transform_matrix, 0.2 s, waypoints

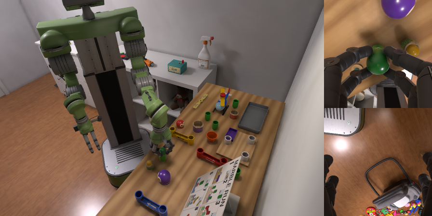R 351 -168 65, 1 2 -100, 99 14 1, 126, tips 18 -74 147, 18 74 147, -18 74 147, -18 -74 147. L 593 157 96, 1 0 -100, 2 -100 0, 14, tips 19 15 146, 18 -15 146, -18 -15 146, -18 16 146. Base. Camera 1170 9 858, -74 21 -64, 34 94 -8
right matrix: -0.143 0.990 0.012 0.351 0.990 0.143 0.018 -0.168 0.016 0.014 -1.000 0.065; gripper: 0.126; thumb: 0.018 -0.074 0.147; index: 0.018 0.074 0.147; middle: -0.018 0.074 0.147; ring: -0.018 -0.074 0.147
left matrix: 1.000 0.019 0.008 0.593 0.019 -1.000 0.005 0.157 0.008 -0.004 -1.000 0.096; gripper: 0.014; thumb: 0.019 0.015 0.146; index: 0.018 -0.015 0.146; middle: -0.018 -0.015 0.146; ring: -0.018 0.016 0.146
base: 0.000 0.000 0.000

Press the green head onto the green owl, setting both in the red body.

right matrix: -0.142 0.990 0.013 0.351 0.990 0.142 0.018 -0.168 0.016 0.015 -1.000 0.064
left matrix: 0.999 0.034 0.002 0.568 0.034 -0.999 0.001 0.106 0.002 -0.001 -1.000 0.093; gripper: 0.000; thumb: 0.018 0.013 0.145; index: 0.018 -0.012 0.144; middle: -0.018 -0.012 0.145; ring: -0.018 0.014 0.144
